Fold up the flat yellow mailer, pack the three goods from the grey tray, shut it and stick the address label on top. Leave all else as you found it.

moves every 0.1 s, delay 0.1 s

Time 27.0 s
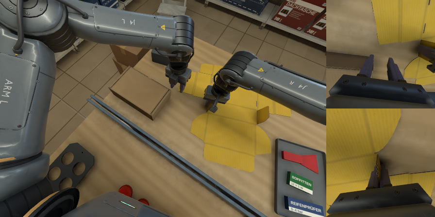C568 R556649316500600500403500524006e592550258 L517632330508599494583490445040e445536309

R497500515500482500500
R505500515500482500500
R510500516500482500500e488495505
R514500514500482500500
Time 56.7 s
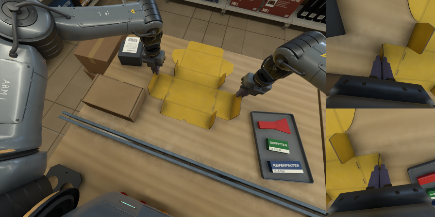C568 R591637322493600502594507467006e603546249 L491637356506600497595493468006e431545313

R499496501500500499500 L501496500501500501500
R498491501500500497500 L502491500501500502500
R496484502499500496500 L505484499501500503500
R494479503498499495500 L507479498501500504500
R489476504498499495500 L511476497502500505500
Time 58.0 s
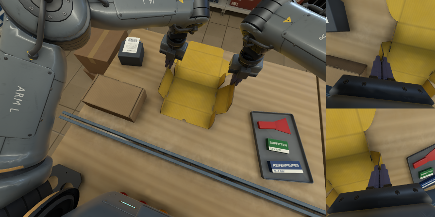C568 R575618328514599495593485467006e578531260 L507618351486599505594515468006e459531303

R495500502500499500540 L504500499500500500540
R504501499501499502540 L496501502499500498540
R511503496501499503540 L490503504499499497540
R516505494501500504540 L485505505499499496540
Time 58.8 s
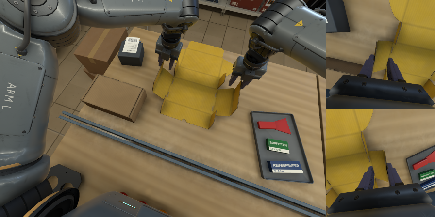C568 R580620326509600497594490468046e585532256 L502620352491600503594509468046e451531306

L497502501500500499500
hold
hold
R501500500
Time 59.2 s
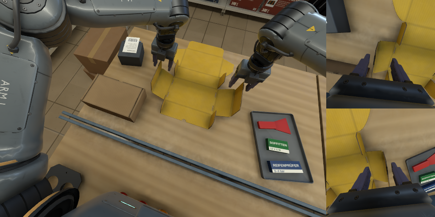C568 R583622325506600498594493468060e589533255 L499622353493600502594507468060e447532307

hold
hold
hold
R494479498500505500534 L500487501
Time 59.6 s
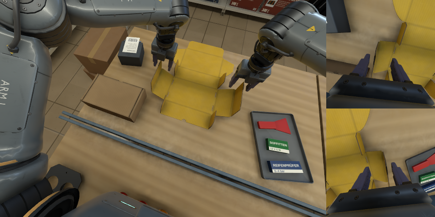C568 R583622325507600498594493468060e589533255 L499622353493600502594507468060e447532307

R487462494500512500500 L500475499501500500484
R475471490500522500500e491477493 L501474494504500498500
R464491484500531500500e491482495 L501481486508500496500
R457502480500536500500e496491497 L501491478511500495500
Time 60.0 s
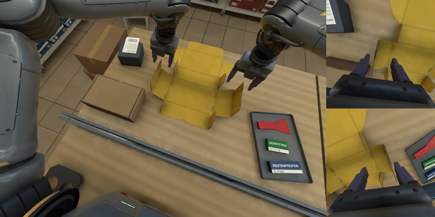C568 R575611321506600496584493446082e587527252 L499613351495600507595507468057e444527305

R457504480500537500500e497495499 L502499475514501494500
R459504481500537500500e495495500 L504502474515501493500
R458505481500537500500e496497501 L504503474514501492500
R458505481499537501500e498502503 L503503474514501492500
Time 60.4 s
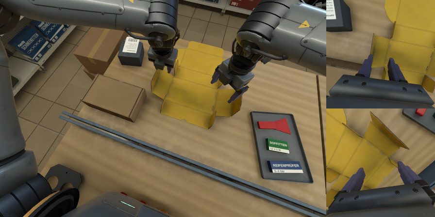C568 R557612313504600494542493410094e585523251 L501612341505596528595504468044e431523304

R458505482500537501500e496501503 L502504474514501493500
R459508482500537500500e496504504 L502505474513501494500
R461512483500535500500e498511508 L502507474512501494500
R470527487500527501500e500521512 L500510475510501495500
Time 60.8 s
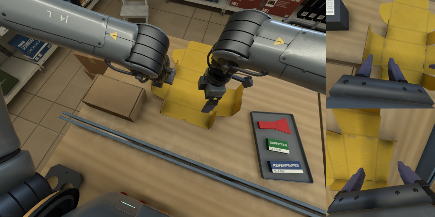C568 R538616305500600493488493401094e583524253 L502614329515587547595501468044e425521303

R481542492500517501500 L499514477508500497500
R492547496499508501500 L498518478505500498500
R498543499500503500500 L498521480
R500536501 L496522481
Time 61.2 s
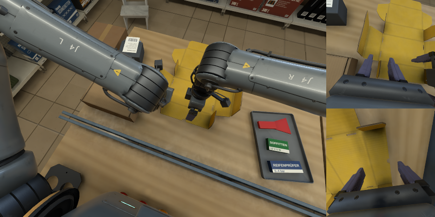C568 R531633302498600493467493406094e583535259 L501620319519581556594500467044e431522304

R500528500 L496521483e519506503
R501516500 L498513489
R501505500 L500505496
hold
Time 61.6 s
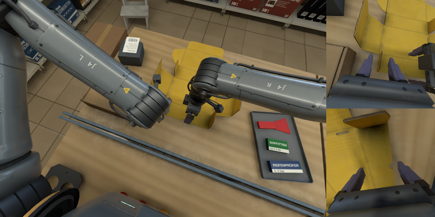C568 R531643302498600494466493406094e583542262 L500628313519581556594500467044e438525305

hold
R500509499500499500500 L500509501505500498492
R500518499 L500518502510500497500
R500517498 L500522501511500496500
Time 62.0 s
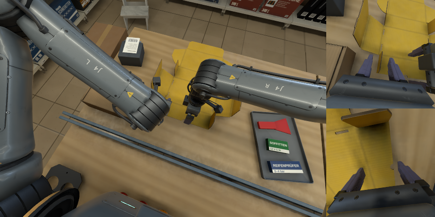C568 R531646302498600494467493406094e583543262 L500631314521578559595500467044e441526305

R500511499 L500522501512500496500
R500509500 L499522502512500496500e557518489
R500511500 L500520501511500496500e560515482
R500511499 L500511500507500498500e539510486
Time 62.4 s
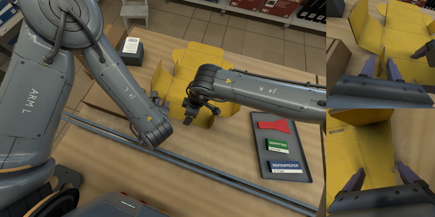C568 R531649302498600495467495406092e583546263 L500640314525565572594500467036e460535304

R500511499 Le514504494
hold
L499499501500500500464
hold
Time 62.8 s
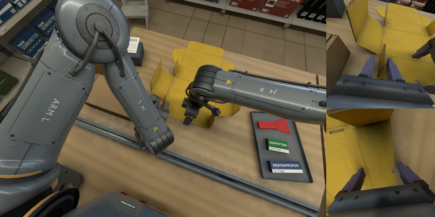C568 R531649302499600497467497406092e583546263 L500642314526561574594500467036e470537300

hold
hold
hold
hold
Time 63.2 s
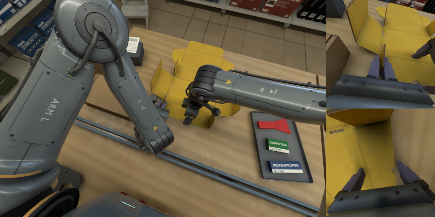C568 R531649302499600497467497406092e583546263 L500642314526561574594500467007e470537301

hold
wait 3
L499498503492499503500
L500496505485499505500
L501496506482500505500e431491519
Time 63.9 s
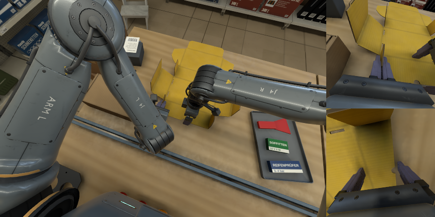C568 R531649302499600497467497406093e583546263 L500641315524565572594501467006e465535303

L502496505482500506500e442500514
L502496505482500506500
L502497506482500506500
L503497506482499506500
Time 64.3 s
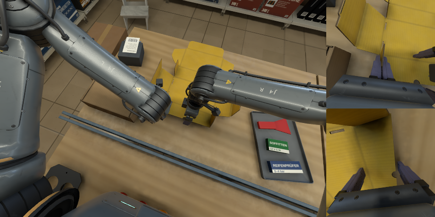C568 R531649302499600497467497406093e583546262 L501640317518584551594501467006e440532308

L503498506482499506500
L503499506482499505500
L503499507482499505500
L503500507482499506500
